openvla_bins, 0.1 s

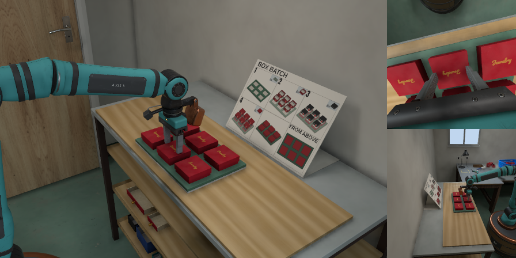R -70 54 1305, 0 87 50, -57 -42 71, 67. Camera 780, 0 -86 -50

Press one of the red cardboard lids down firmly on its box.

128 128 128 128 128 128 135
